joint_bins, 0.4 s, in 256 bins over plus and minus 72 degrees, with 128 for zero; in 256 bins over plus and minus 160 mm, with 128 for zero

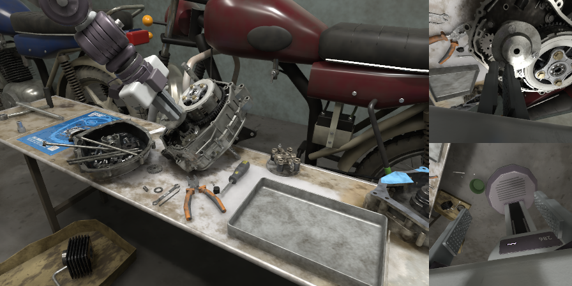R joints 138 4 -85 115 -72 46 -149, 306 43 493, 0 0 -100, 0 -100 0, 104. L joints 58 102 -100 103 -12 -7 42, 378 612 155, 59 10 -80, 54 69 49, 9. Torso joints 528. Camera 287 14 406, 25 85 -47, 96 -29 0

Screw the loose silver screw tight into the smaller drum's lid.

128 128 128 128 128 128 128 255 117 128 133 129 135 127 42 16 128
